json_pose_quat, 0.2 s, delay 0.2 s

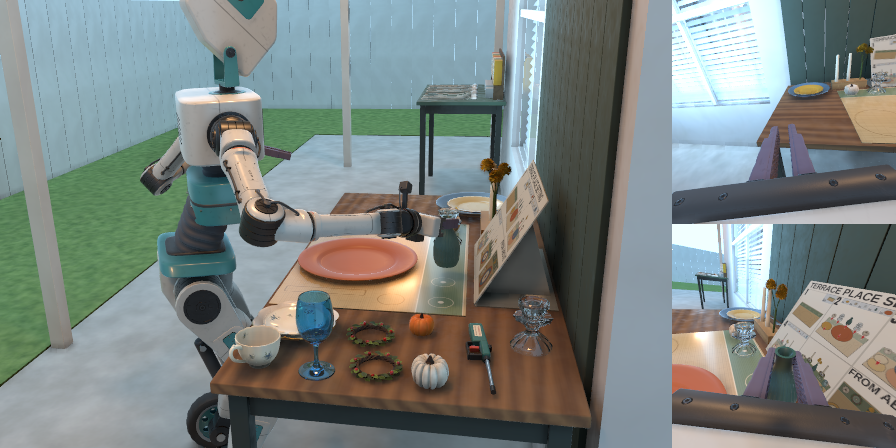R 566 -352 152, 82 52 -24, 53 -85 0, 30. L 327 482 180, 94 -22 -27, -23 -97 0, 16. Base. Camera -148 -1844 679, 26 92 -31, 96 -28 -3
{"right": {"position": [0.566, -0.352, 0.152], "rotation": [0.173, -0.755, -0.218, -0.593], "gripper": 0.030}, "left": {"position": [0.327, 0.482, 0.180], "rotation": [0.069, 0.791, -0.095, 0.601], "gripper": 0.016}, "base": [0.000, 0.000, 0.000]}

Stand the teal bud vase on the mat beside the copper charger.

{"right": {"position": [0.602, -0.272, 0.146], "rotation": [0.211, -0.739, -0.267, -0.581], "gripper": 0.025}, "left": {"position": [0.326, 0.482, 0.180]}}
